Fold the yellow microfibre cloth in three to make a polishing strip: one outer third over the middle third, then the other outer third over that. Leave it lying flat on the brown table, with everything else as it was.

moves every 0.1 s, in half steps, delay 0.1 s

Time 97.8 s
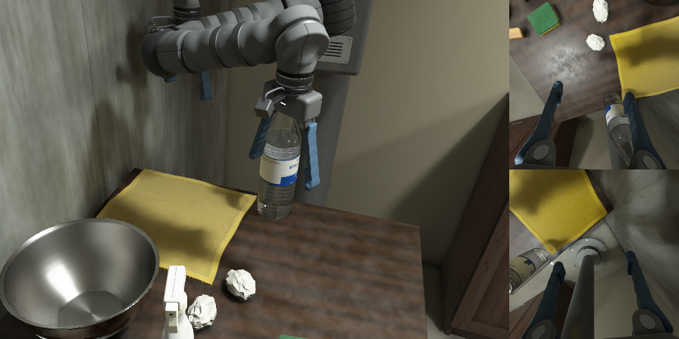C533 R467625522500600500427500569124e472536602 L522625435500600500427500568124e460588483

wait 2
L499502504502498500500e496490503
L498506513506498501500e492476503
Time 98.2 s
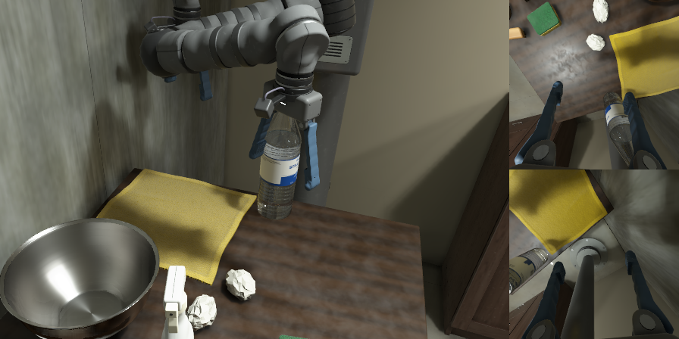C533 R467625522500600500427500569124e472536602 L522625435500600500427500568124e460588483

L497510519512496500500e489456506
L496512525516494499500e485438509
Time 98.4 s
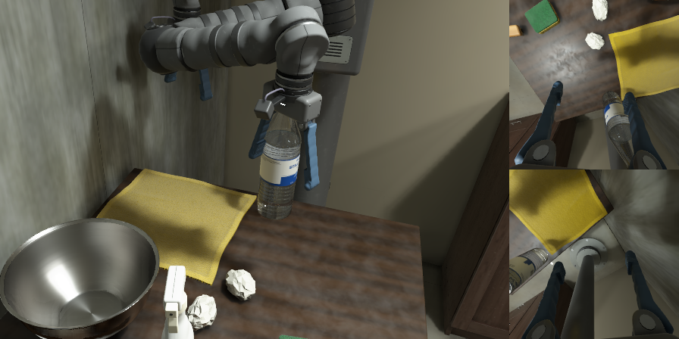C533 R467625522500600500427500569124e472536602 L522626436500600502426498568124e459586483

L493514528518494499500e484420511
L489516528518494497500e484402515
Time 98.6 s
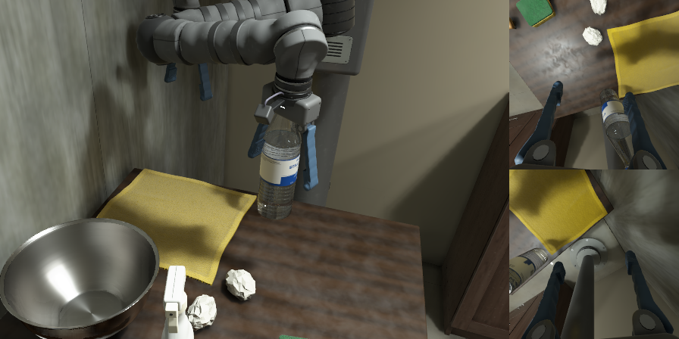C533 R467625522500600500427500569124e472536602 L522627439500600507425495566124e458581484

L486516525517494495500e489388516
L481516518513496494500e495378517
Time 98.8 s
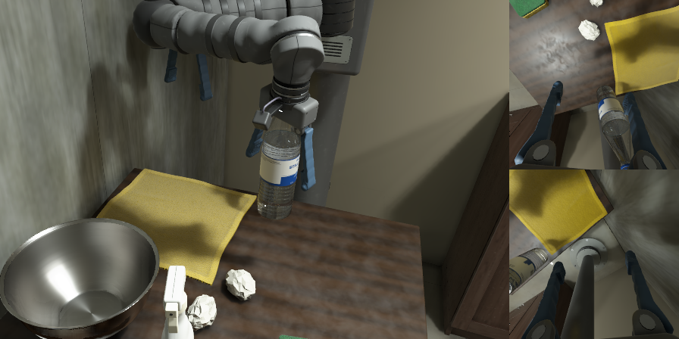C533 R467625522500600500427500569124e472536602 L521629441500599513424492564124e457573485

L475516507507496495500e503372518
L467514496501496496500e512368518
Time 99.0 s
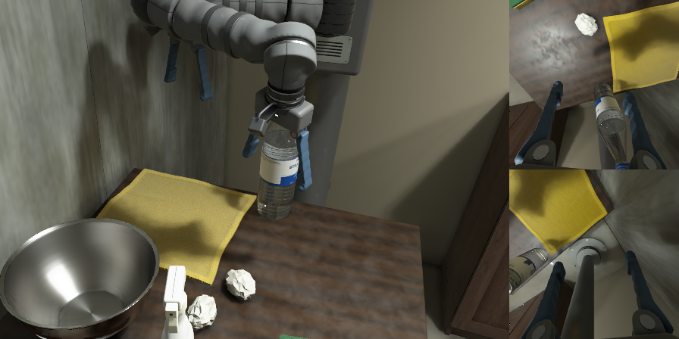C533 R467625522500600500427500569124e472536602 L519630443502598517423490563124e456563486

L461512485495496497500e522368518
L453508474489496498500e528374519
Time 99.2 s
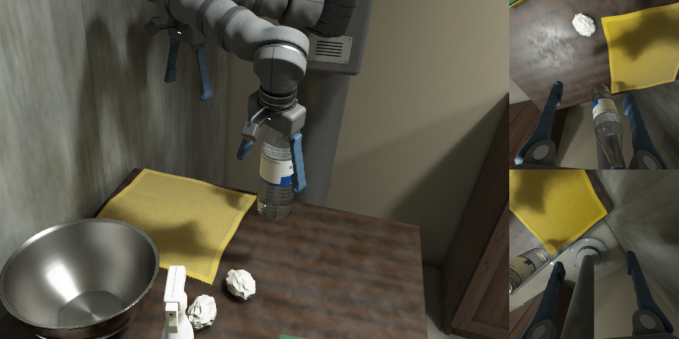C533 R467625522500600500427500569124e472536602 L517631443502598518422490562124e457551488

L447502467484494499500e534382518
L444498463482492501500e538394517
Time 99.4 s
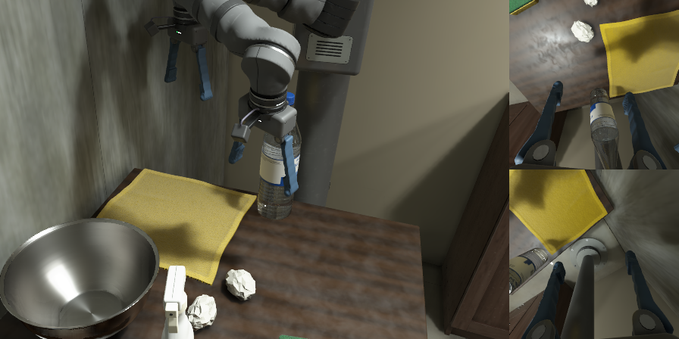C533 R467625522500600500427500569124e472536602 L513632441503599516421492561124e459539489

L444494463480492504500e537408513
L451490466483492505500e535426512
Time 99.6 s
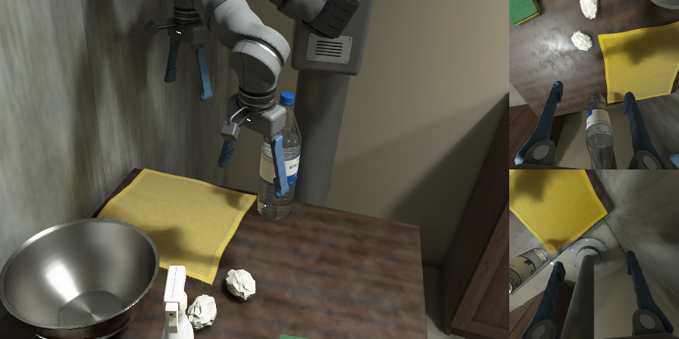C533 R467625522500600500427500569124e472536602 L507632437502600509420496559124e462530490

L460490473485494505500e528444509
L472492481491496504500e521462506
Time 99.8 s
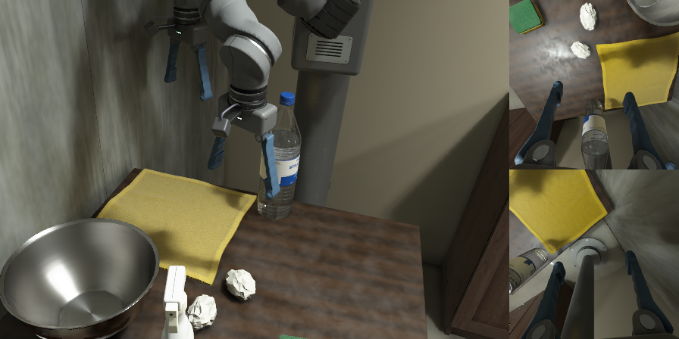C533 R467625522500600500427500569124e472536602 L504632434501600505419497558124e466523491

L484496489494498503500e513478504
hold
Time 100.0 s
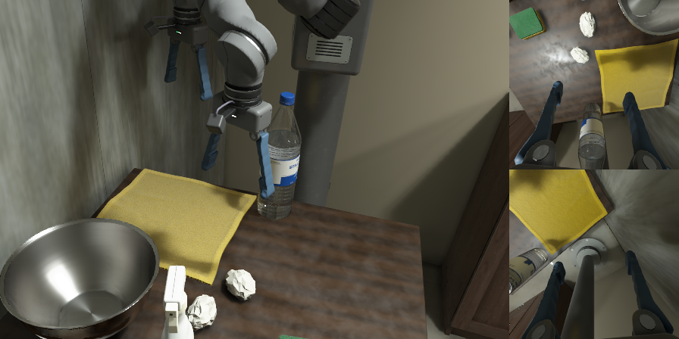C533 R467625522500600500427500569124e472536602 L500631432499600501418499557124e468519492

hold
hold
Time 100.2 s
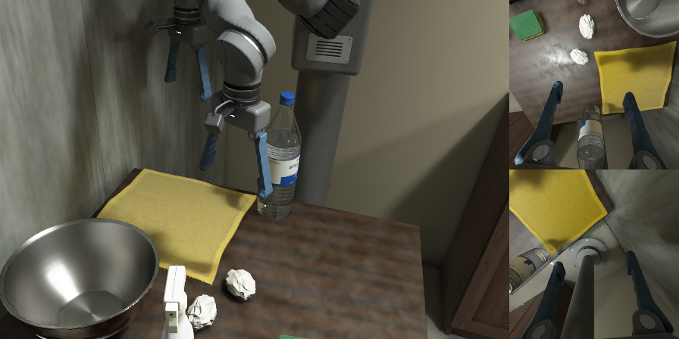C533 R467625522500600500427500569124e472536602 L500631432499600501418498556124e468518492

R487510464500508500482e499536472 L475506507500494500487
R476524435500514500467e502566445 L444514514500490500474
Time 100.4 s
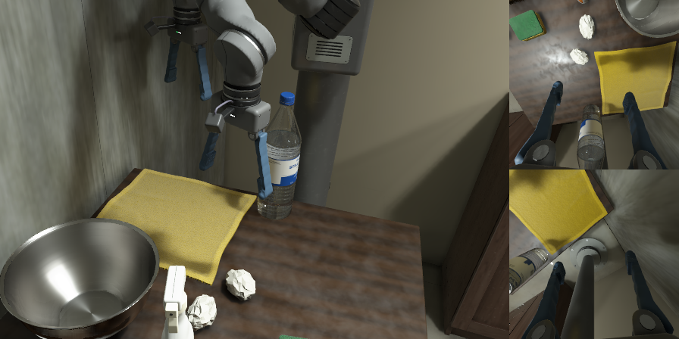C533 R466625522500600500427500569124e472536602 L500631432498600501417498556124e468518492

R464548439503514504500e500582443 L408526521500486500500
R458564471503510508460e496582466 L387534525500486502466
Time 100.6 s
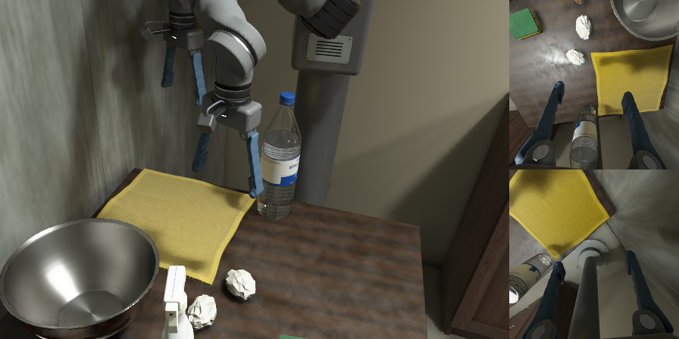C533 R464628515500600500431500572124e472541598 L494632433499600500415499553108e467519495

R457576496502506512460e492572487 L374538525500486502500
R454580504500506512460e489566498 L370544524500486502487
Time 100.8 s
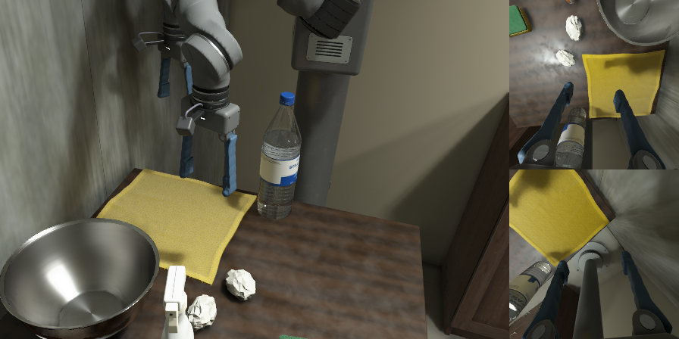C533 R460634513498600502433497574095e472548593 L484635435498600500413498549085e463524501

R454580504498504513478e492564501 L371548520500486502500
R452578505498504513479e494568501 L373550517503486504487
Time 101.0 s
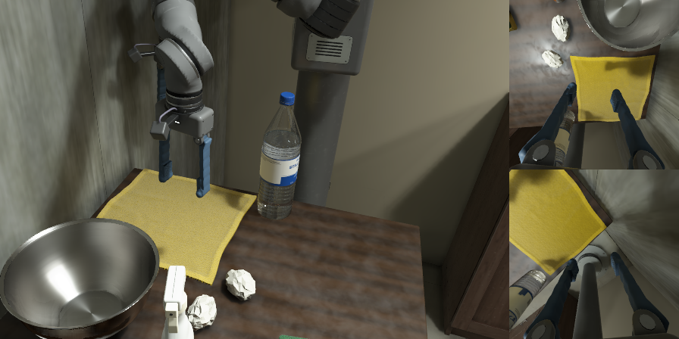C533 R456641514495600502434495575063e471555593 L472639437498600500411498546072e460530507

R452578505498504513500e496572503 L375554515503486504500
R454578504500504512485e498576502 L374558513501486504487
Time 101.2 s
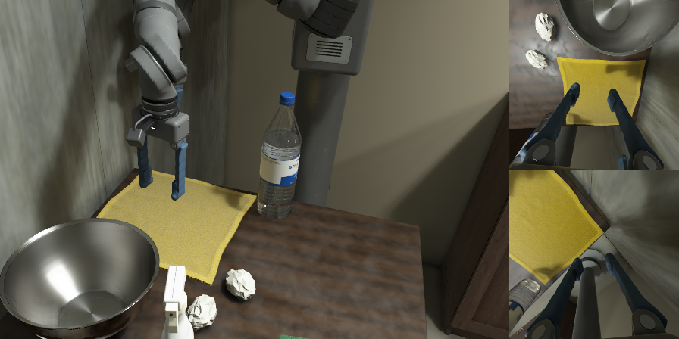C533 R452648514491600502435493576047e470560593 L461643439498600501409498542059e458536510

R454580506498504513500 L376562511501486504500
R456578504496504513500 L377564508501486504487
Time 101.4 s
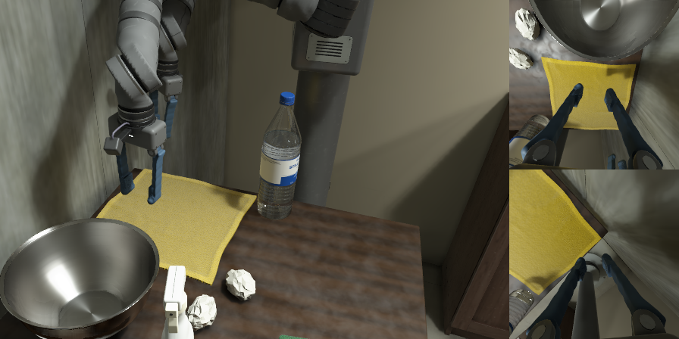C533 R448655515488599502436491577033e470567593 L450649440497600501407497538046e456542512

R462572503494504513500 L381568504501486504500e487580496
R467562500492502512500e502552510 L385570503498486502500e490580488
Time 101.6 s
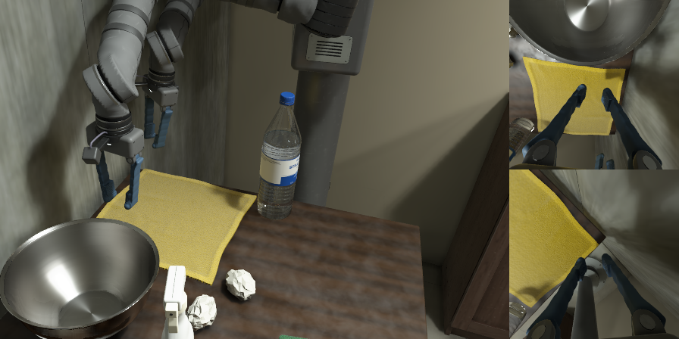C533 R444662515484599501438489578033e470573593 L439654441497600502406497534033e454550513

R478546500491502508500e501548516 L398570500498486502500
R486532499493502505500e499542516 L414564500499488504500
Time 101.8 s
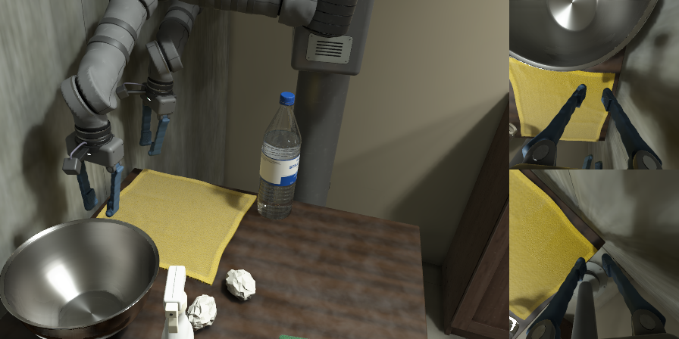C533 R441667515481598499439489578033e471577593 L429661441497600502404497529033e453557512

R494516499 L442552496501490504500
L467538496
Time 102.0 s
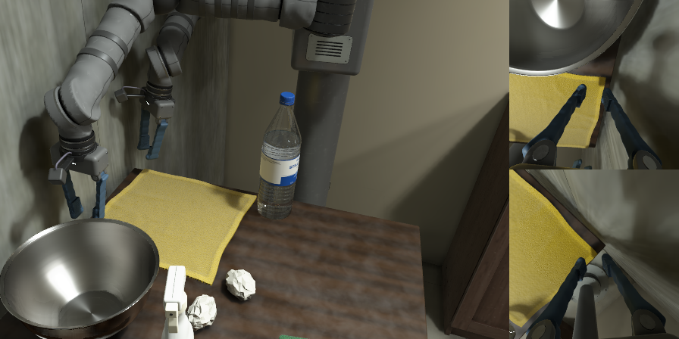C533 R440670515480598497439490579033e471581595 L422667441497600501403496526033e453564511

L485522497
R500500500
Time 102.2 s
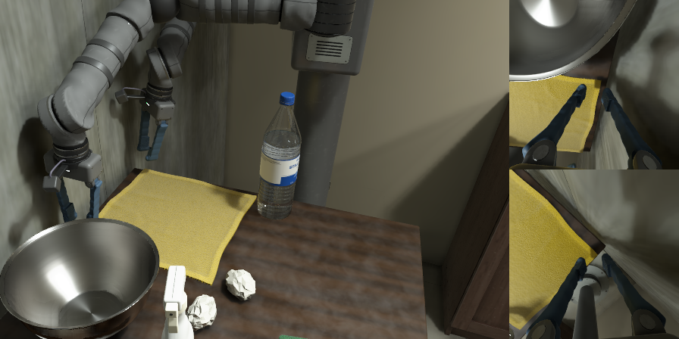C533 R440670515479598497439490579033e471583595 L419670441496600502403496524033e453568509

L498502498498500502500
L500500498
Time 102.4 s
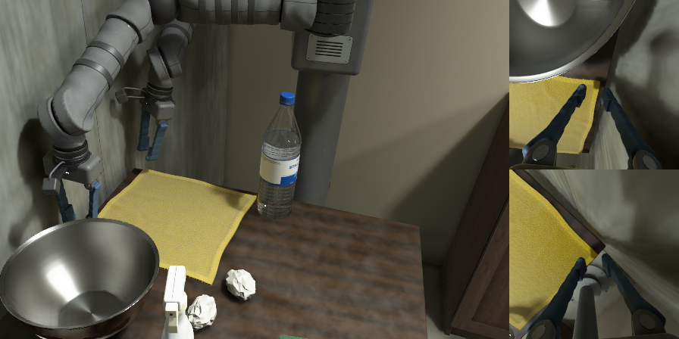C533 R440670515479598497439490579033e471583595 L419670441496600502403495524033e453569508

hold
R500504498498500500500 L500504498
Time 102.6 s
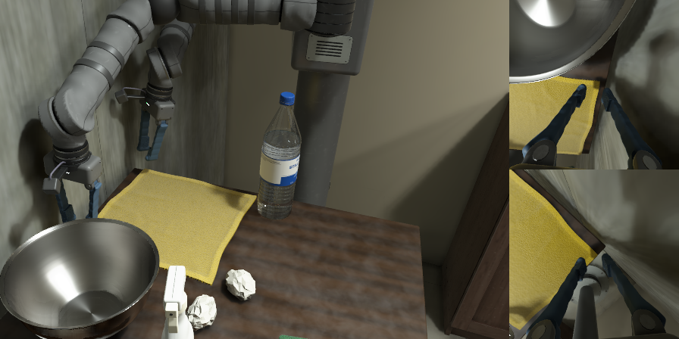C533 R440670515479598497439490579033e471583595 L419670441495600501403495524033e453569509

R495528495492500501500 L500528498
R488552492486500501500 L498554500
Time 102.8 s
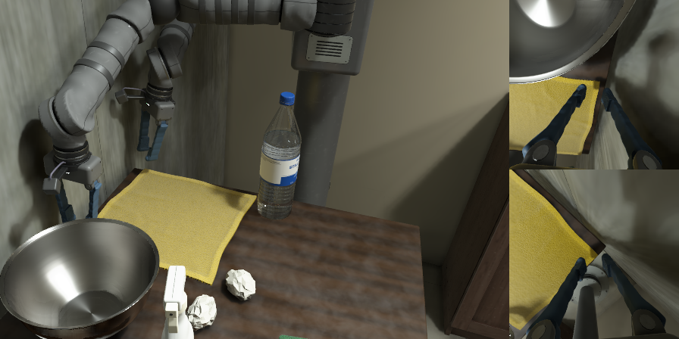C533 R440671515479598496439490579033e471583595 L419671441495600501403495524033e453569509

R486564490484500501500 L498566500
R486558490484500501500 L498560500
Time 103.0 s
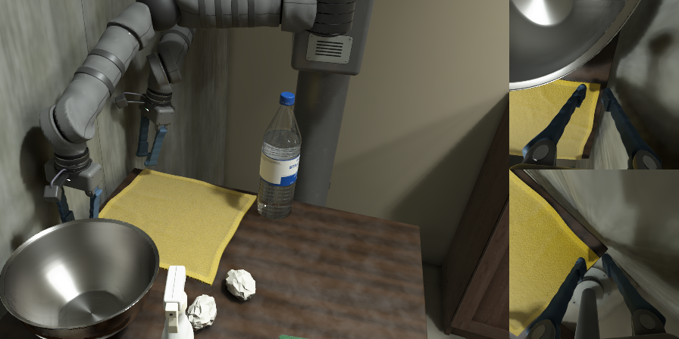C533 R439676514479597492440494579033e471586596 L419676441495600501403495524033e453572508

R491540494488500502500 L500542500
R493524497492500501489 L498524500500500500489
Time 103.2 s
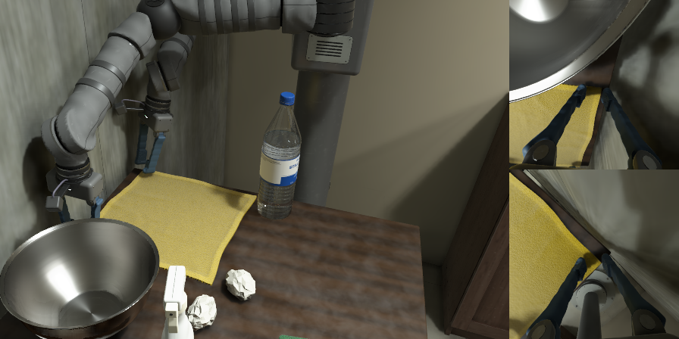C533 R438681513479597488440497580033e472590597 L419681441495600501403495524033e453576507

R499512494494500501500 L500512500
R501506492494500501478 L502508500500500500490
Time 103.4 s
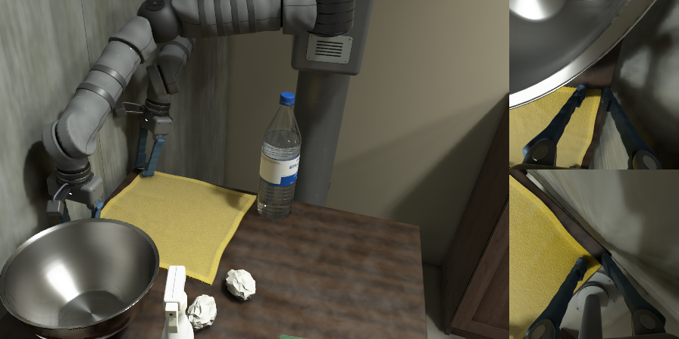C533 R437682513479597485440499580032e472592598 L419683441496600501403495524033e454578506

R501506492 L504508499500500502490
R501504492498500500495 L504506501500500502490
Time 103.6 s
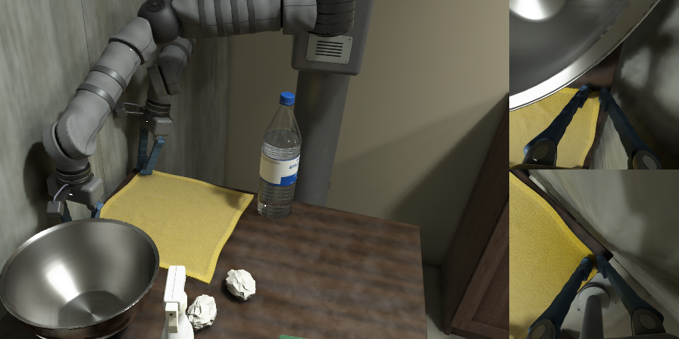C533 R437683512478596484440500580011e472593599 L419683441496600501403496524022e454579506

R501504492500500500495 L506508499500500500490
R501504492 L506508501500500500490
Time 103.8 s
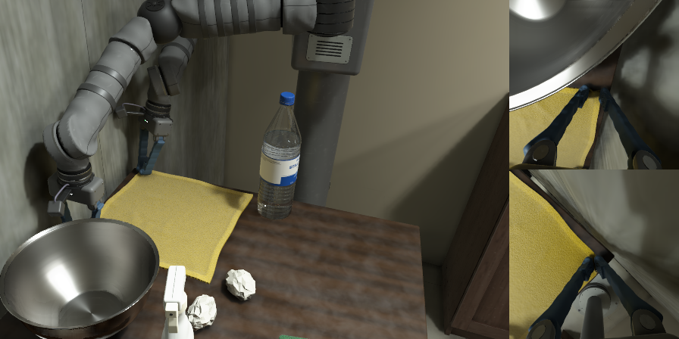C533 R438683511478596483440500580003e472593599 L419683441495600501403495524022e454578506

R501504494 L506508499
L502506502500500500494
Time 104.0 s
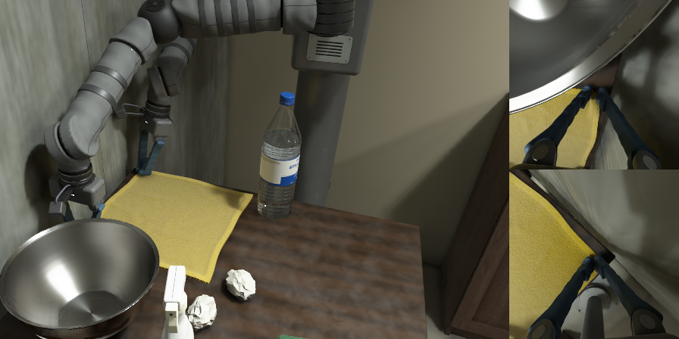C533 R438683511478596483440500580003e473593598 L420683441495600501403495524012e454579506

R502502498 L502506502500500500494
R502500498 L500500502
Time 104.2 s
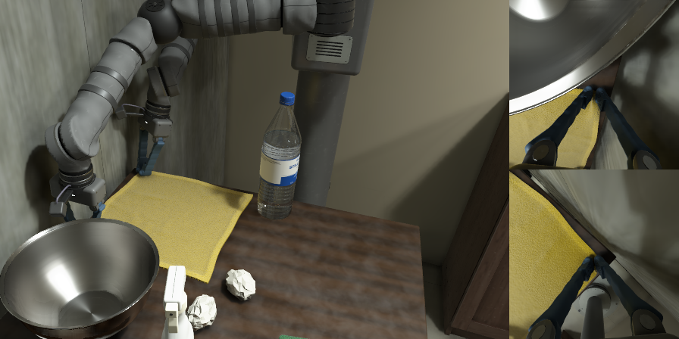C533 R438683511478596483440500580003e473593597 L420684441496600501403495524004e454579506

R502486498 L500486502
R500468498 L500470500e496470503
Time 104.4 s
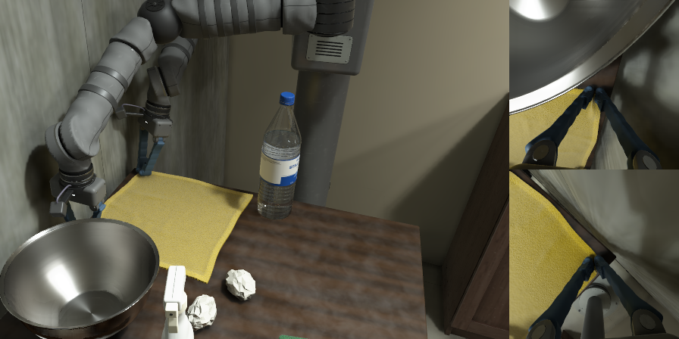C533 R438683510478596483440500580003e473593597 L420683441495600501403495524004e454579507

R500440500504500499500 L498442500
R500422500510500498500 L500424500
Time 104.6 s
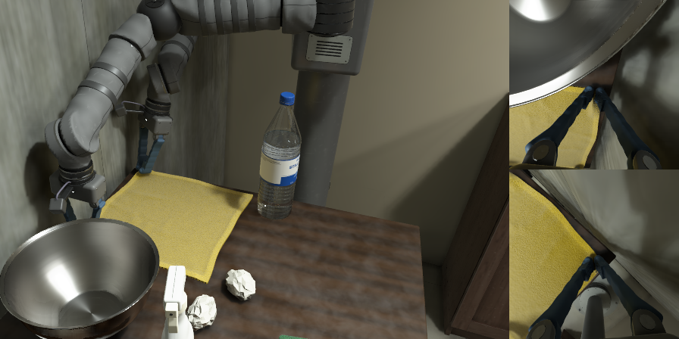C533 R438680510478596484440500580003e472592598 L420680441495600501403495524004e454577507

R502432500510500498500 L500430500
R500454500508500499500 L502452500
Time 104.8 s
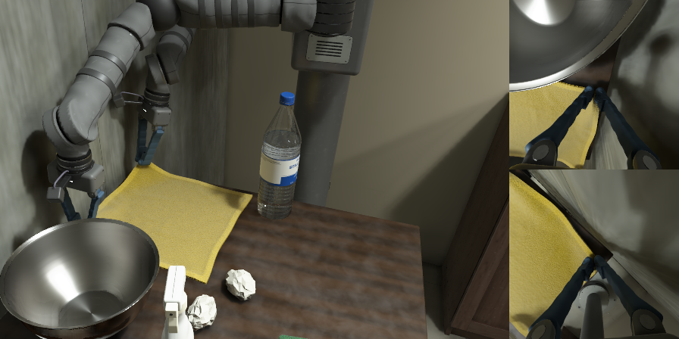C533 R438675510478597485440499580003e471588598 L420675441495600501403495524004e453572508

R500478500 L500478500
hold
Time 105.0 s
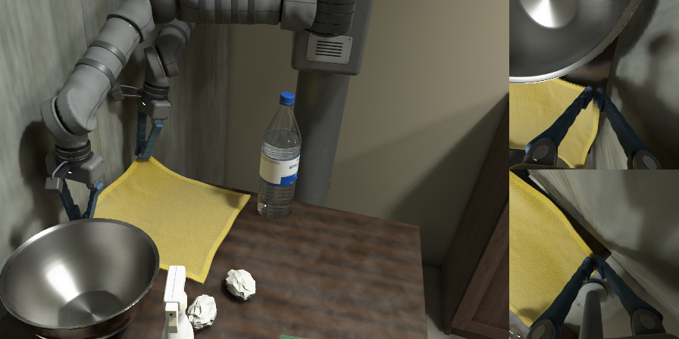C533 R438669510479597488440496580003e471585597 L420670441495600501403495524004e453568509

R500498500
hold
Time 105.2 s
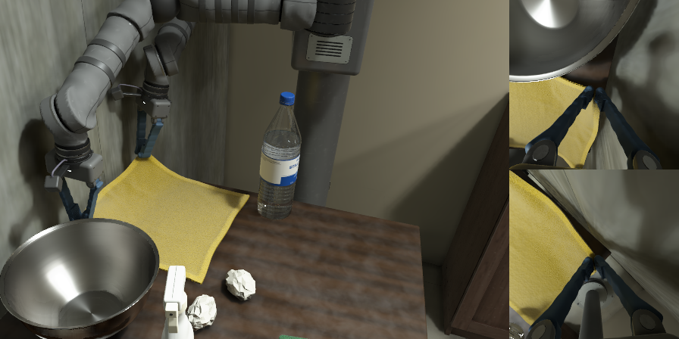C533 R438669510479597489440496580003e471584596 L420669441495600501403495524004e453568509

hold
R511494496504484501500 L509494496498506502500
R527490491507470503500 L521490490494510503500
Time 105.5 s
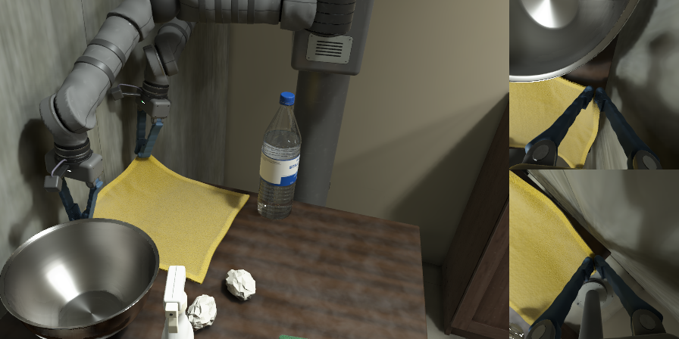C533 R438668510479597489440496580003e471584596 L420669441495600501403495524004e453568509

R544486484509458502500e499486494 L536488485492514503500
R556490482509456502500e501486492 L546492483492516503500
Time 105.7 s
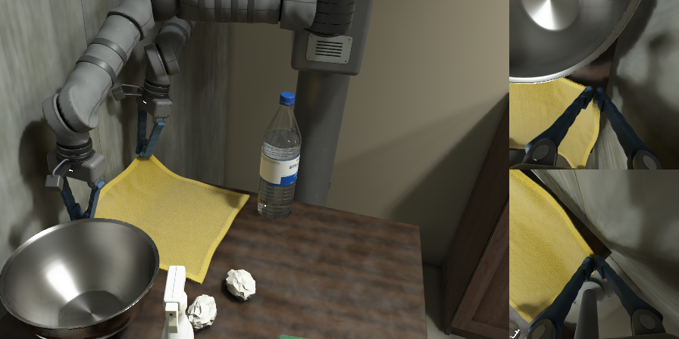C533 R439668510479597489436495577003e471584596 L421669440495600501404495526004e453567510

R561494481506456501500 L553498480491516504500
R563502480502456498500 L555504480491516506500e500480500
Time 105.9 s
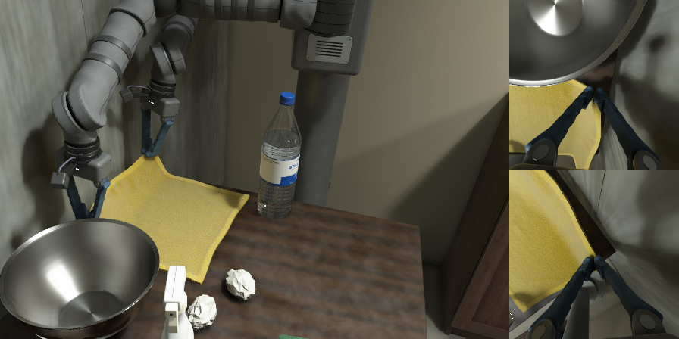C533 R444667508480597489424492565003e471582595 L425667439493600498405494531004e453565511

R562508482499456496500 L553510480491516506500
R562514482497456494500 L551516480492516503500
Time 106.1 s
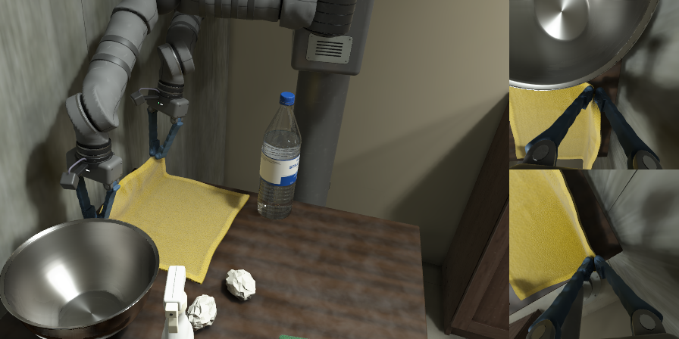C533 R450666506482597487416491554003e471582595 L430668437491600495407493536004e453563512

R561520481497456494500 L552524482492516503500
R558524483495456495500 L550528483492514503500
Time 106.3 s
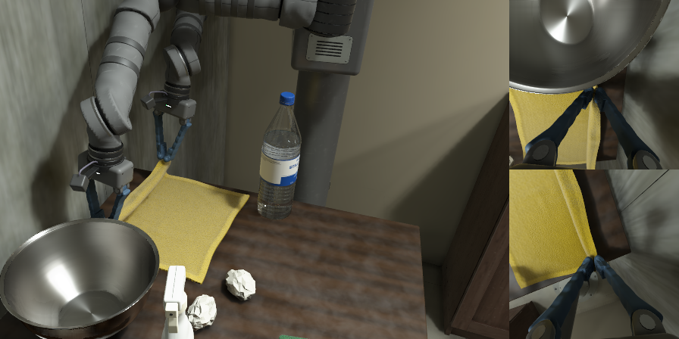C533 R455668505485598484410493542003e471584596 L434669435489599494409493541004e453562511

R556530484493456495500 L546532485491514504500
R552534486493458493500 L542534486491516504500
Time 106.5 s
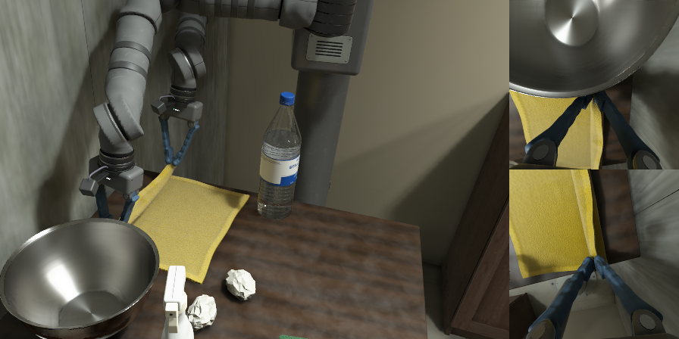C533 R460670503489598481405495530003e471587596 L439671434488599492411493545004e453563510

R547536489491458494500 L537534489491516504500e500518490
R539532491491458494527 L533532490493516505526
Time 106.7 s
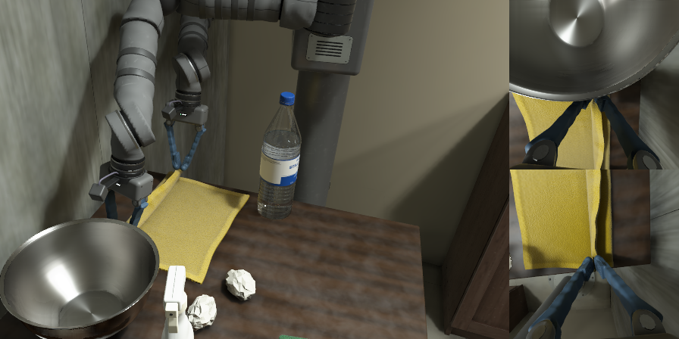C533 R465673502493597478401497517003e472590598 L443674432486598490413493550004e453565510

R529526493491460494500 L523528494493514505500
R520518496491466494500 L517520495492512503500
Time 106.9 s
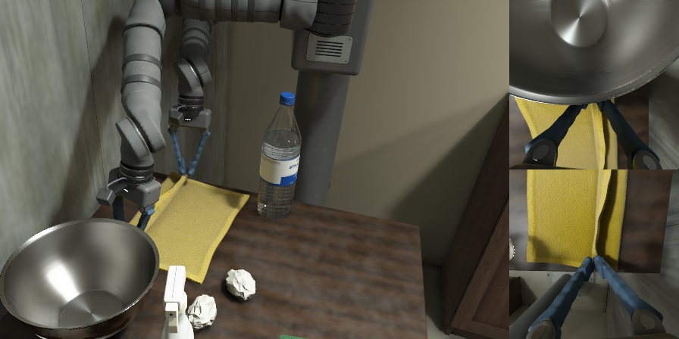C533 R469676501498597475400499504003e472594599 L446677432484598488416493554004e453566508

R510512498 L508512497
R504506501498490498500 L502504500498504500500
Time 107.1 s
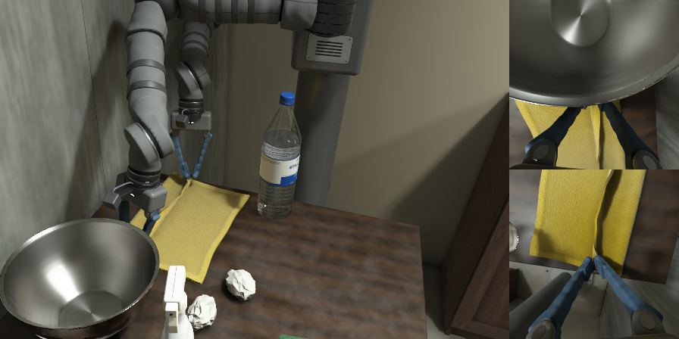C533 R471677500503596472400501493003e473597600 L448679431482597486418493557004e453568508

hold
hold
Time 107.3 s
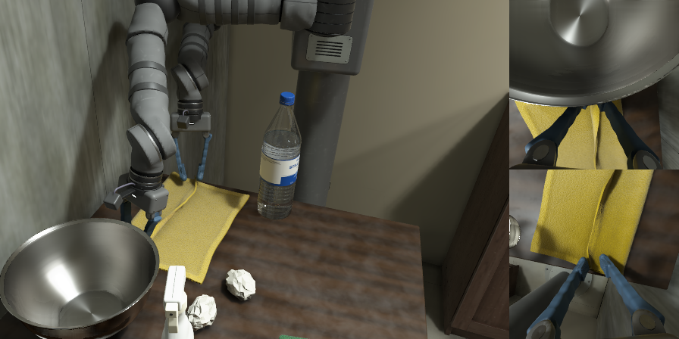C533 R471678500505596471401502489030e473598601 L448680431482597486419493559004e453569508

hold
hold
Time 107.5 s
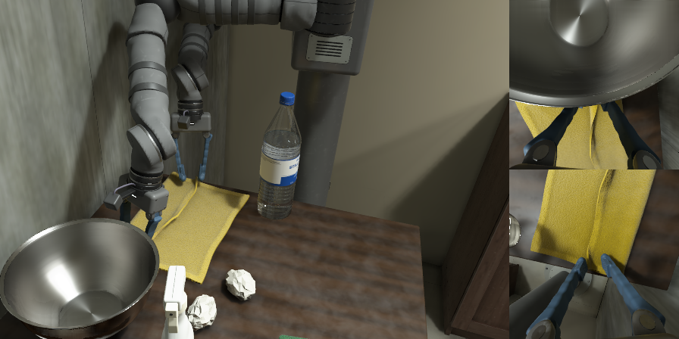C533 R472678501505596471401502488030e473598601 L448680431482597486419493559030e453569508

hold
R511498496 L511500496
R525498491 L525500493
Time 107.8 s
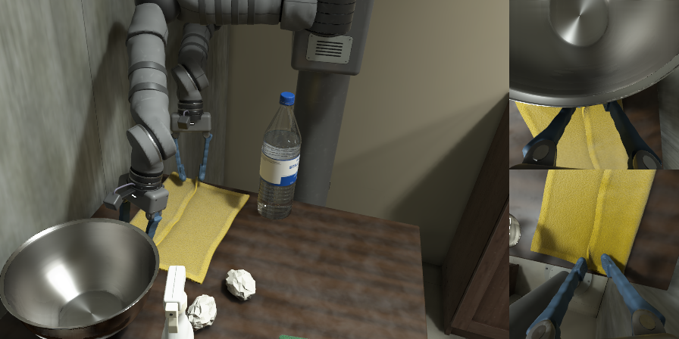C533 R472678501505596471401502488030e473598601 L448680431482597486419493559030e453569508

R546498483 L546498485
R560494481 L561494480
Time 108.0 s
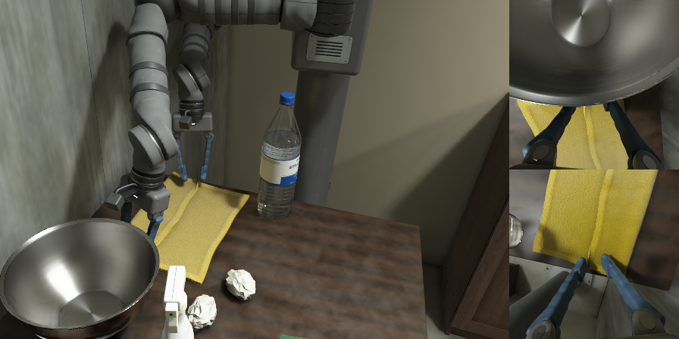C533 R473678500505596471401502488030e474598600 L449680430482597486420493559030e453569508

R569476479 L569476477
R568454481498500498503 L569454477502502500503e501462463
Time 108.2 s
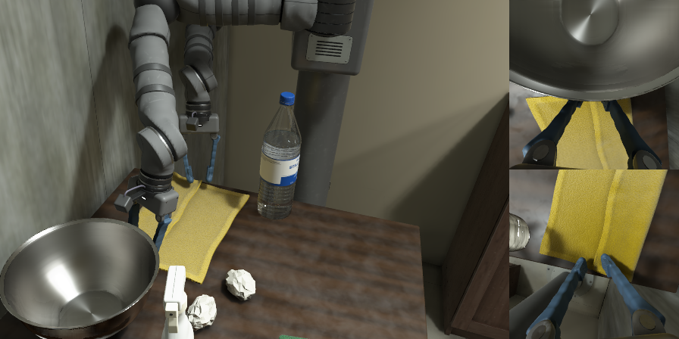C533 R478678498505596471401501488030e474598599 L454679429482597486419493559030e453569506

R565442490485494497500 L567440479505510493503e504444457
R560444503473488495504 L569438477509520484504
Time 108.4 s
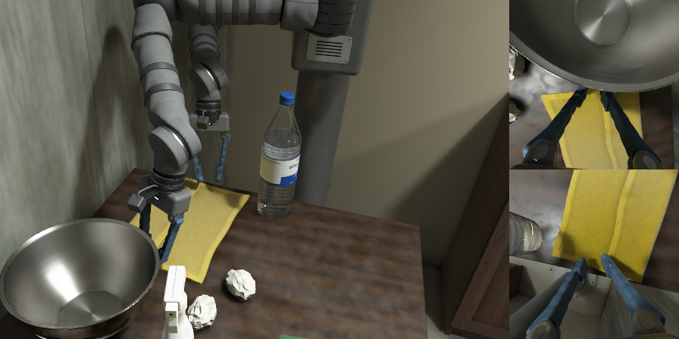C533 R484674496505596471401501488030e474596597 L461676427482597486420493559030e453567503

R564466515464482492500 L575450476510528480500
R568490518460480493500 L582466473512532477500
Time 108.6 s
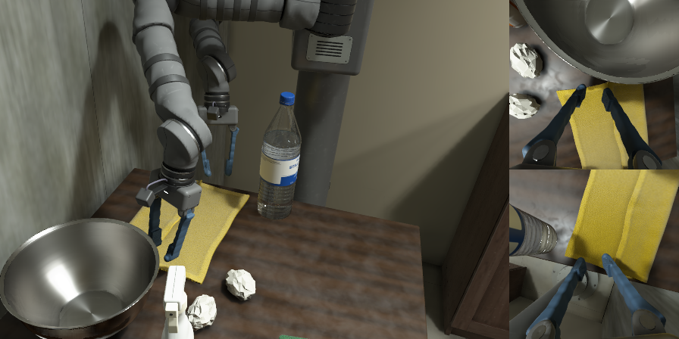C533 R490669496507593464401502485034e472596601 L467671425484598489423495563034e454561498

R565512512460480493500 L578490473512530477500
R554524504464484494500 L565510478510526480500
